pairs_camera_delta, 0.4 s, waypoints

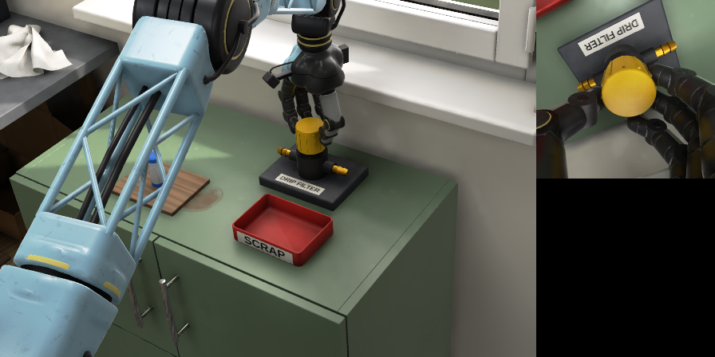R 91 -97 1604, 6 77 64, -46 -55 70, 39, tips 0 -30 175, 30 31 178, 0 33 178, -30 13 174. Camera 1815, -9 -79 -60

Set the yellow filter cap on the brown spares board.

position x=-5 y=-7 z=+7 rotation rx=-3.9 ry=-32.8 rz=-24.2 grip=-15 thumb thumb_x=+0 thumb_y=+26 thumb_z=-10 index index_x=+0 index_y=-18 index_z=-5 middle middle_x=+0 middle_y=-17 middle_z=-4 ring ring_x=+0 ring_y=+0 ring_z=+0
